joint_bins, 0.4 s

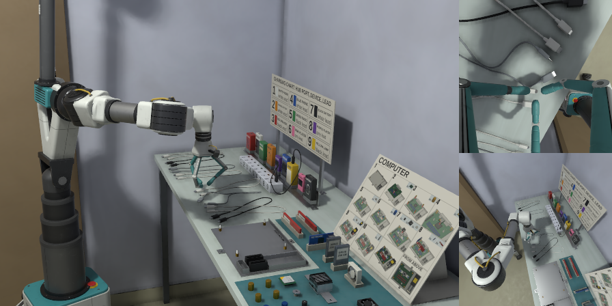R joints 116 76 -124 132 84 -77 -96, 443 -344 28, 0 0 -100, -88 47 0, 23, tips 0 -18 167, 16 9 167, -16 9 167. Torso joints 291. Base. Camera -619 -1906 796, 57 76 -31, 80 -60 1

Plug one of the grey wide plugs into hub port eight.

129 133 126 131 125 127 127 41 128 125 128 130 130 128 125 129 127 128 128 128 128
